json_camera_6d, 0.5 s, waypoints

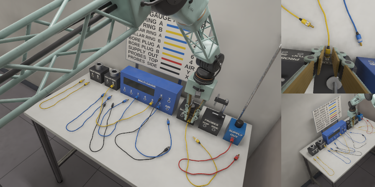R 264 124 982, -8 78 62, -84 -38 38, 22. Base. Camera 754, 8 -78 -62
{"arm": {"position": [0.264, 0.124, 0.982], "rotation": [-0.537, 0.488, -0.688, -0.840, -0.383, 0.384], "gripper": 0.022}, "base": [0.000, 0.000, 0.000]}

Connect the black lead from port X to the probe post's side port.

{"arm": {"position": [0.215, 0.130, 0.901], "rotation": [-0.653, 0.428, -0.625, -0.754, -0.448, 0.480], "gripper": 0.022}, "base": [0.000, 0.000, 0.000]}
